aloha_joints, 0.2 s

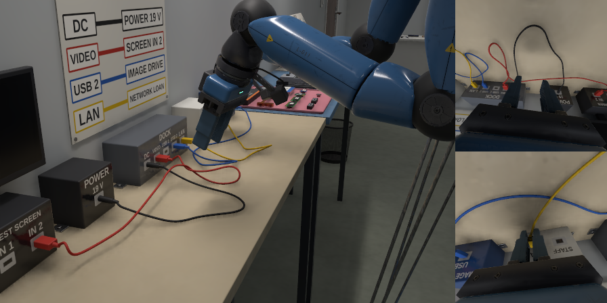R joints 19 15 76 8 -68 -19, 593 -357 40, 41 0 -91, 1 100 1, 13. L joints -20 -5 117 -5 -90 10, 459 97 135, 38 -5 -92, 15 99 1, 40. Torso joints 801. Base. Camera 163 863 389, 30 -90 -33, -95 -32 0
[-0.346, -0.081, 2.048, -0.080, -1.579, 0.175, 0.42, 0.324, 0.258, 1.326, 0.142, -1.185, -0.340, 0.14, 0.801, 0.000, 0.000, 0.000]

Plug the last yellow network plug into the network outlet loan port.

[-0.344, -0.078, 2.044, -0.079, -1.579, 0.173, 0.42, 0.323, 0.256, 1.329, 0.144, -1.173, -0.339, 0.00, 0.801, 0.000, 0.000, 0.000]
